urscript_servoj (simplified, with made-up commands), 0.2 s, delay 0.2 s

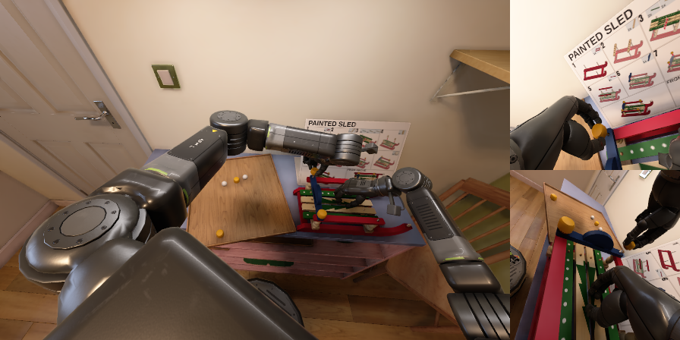R joints 54 16 -51 61 79 -75 -63, 527 -49 79, 1 1 -100, -1 100 1, 15, tips 16 32 124, 24 63 125, 7 63 125, -10 40 66, -22 39 59. L joints 79 19 -89 86 45 -100 111, 537 99 168, 0 -1 -100, -71 -70 0, 22, tips 15 -27 124, 24 -64 126, 6 -64 125, -11 -43 56, -22 -42 51. Torso joints 367. Base. Head 34 49. Camera 55 45 657, 54 37 -75, 57 -82 0
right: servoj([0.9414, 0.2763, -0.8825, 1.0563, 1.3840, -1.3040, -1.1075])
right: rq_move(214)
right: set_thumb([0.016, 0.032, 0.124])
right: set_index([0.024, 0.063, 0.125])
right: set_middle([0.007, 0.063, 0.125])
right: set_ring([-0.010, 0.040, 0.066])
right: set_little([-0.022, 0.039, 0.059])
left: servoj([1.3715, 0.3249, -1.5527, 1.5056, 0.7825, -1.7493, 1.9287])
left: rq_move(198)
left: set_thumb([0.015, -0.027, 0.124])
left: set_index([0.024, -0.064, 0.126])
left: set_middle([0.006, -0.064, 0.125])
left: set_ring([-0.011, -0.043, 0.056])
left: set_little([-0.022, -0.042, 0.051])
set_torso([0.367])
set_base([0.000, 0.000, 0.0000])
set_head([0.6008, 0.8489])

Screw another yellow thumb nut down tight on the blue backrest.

right: servoj([0.9199, 0.2727, -0.8837, 1.0246, 1.3856, -1.2876, -1.1424])
right: rq_move(183)
right: set_thumb([0.014, 0.021, 0.126])
right: set_index([0.024, 0.063, 0.126])
right: set_ring([-0.010, 0.041, 0.066])
right: set_little([-0.021, 0.039, 0.059])
left: servoj([1.3627, 0.3149, -1.5548, 1.4891, 0.7760, -1.7452, 1.9355])
left: rq_move(237)
left: set_thumb([0.016, -0.039, 0.122])
left: set_index([0.023, -0.057, 0.124])
left: set_middle([0.006, -0.059, 0.123])
left: set_little([-0.021, -0.042, 0.051])
set_base([0.000, 0.000, -0.0002])
set_head([0.5986, 0.8487])
